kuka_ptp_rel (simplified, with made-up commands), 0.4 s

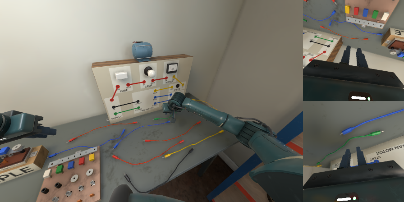R joints 52 43 -56 95 -139 76 -130, 586 -255 62, 52 -6 -86, 12 99 1, 19. L joints 119 80 -108 134 82 -69 59, 413 271 229, 50 -15 -85, 0 98 -18, 20. Torso joints 353. Base. Head -14 35. Camera 115 -21 518, 79 -20 -57, -24 -97 0

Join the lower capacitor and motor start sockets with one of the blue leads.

R: PTP_REL {A1 1.77, A2 -7.44, A3 -0.31, A4 -2.91, A5 -7.09, A6 16.33, A7 23.85}
L: PTP_REL {A1 0.09, A2 -0.01, A3 0.13, A4 -0.01, A5 0.18, A6 -0.14, A7 -0.02}
